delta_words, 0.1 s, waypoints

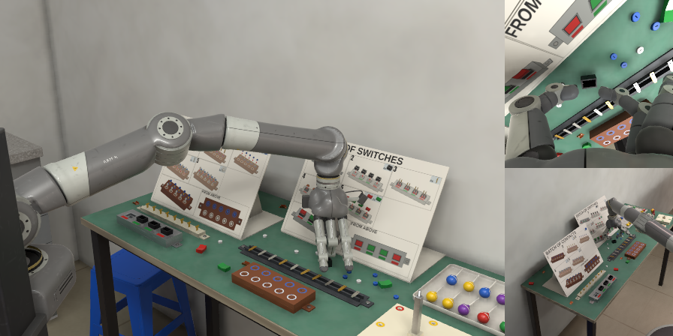R 185 719 1320, 0 100 -9, 6 -9 -99, 32, tips 0 -29 158, 30 124 157, 0 26 160, -30 125 157. Base. Camera 760, 0 35 94, 100 1 0

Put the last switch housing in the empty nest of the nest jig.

R away 1 ccw 2 open 1t500500500i500500500m500500500r500500500 B499500500
